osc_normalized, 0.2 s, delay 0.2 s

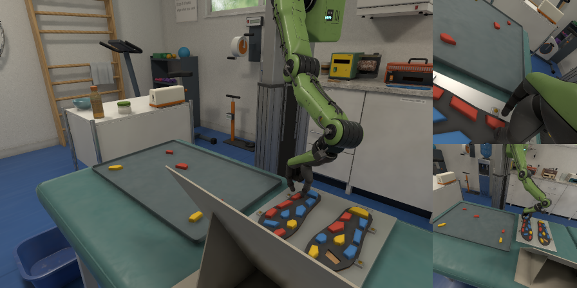R 438 -370 43, 3 1 -100, -98 -17 -3, 11, tips 15 29 125, 15 65 125, 6 44 71, -10 40 65. Base. Camera 951 -860 452, -85 38 -36, 41 91 -2

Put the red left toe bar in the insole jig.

[-0.112, -0.207, 0.040, -0.009, 0.039, 0.045, 0.78, 0.000, 0.000, 0.000, 0.000, 0.000, 0.000, 0.000, 0.000, 0.000, 0.000, 0.000, 0.000, 0.000, 0.000, 0.000]
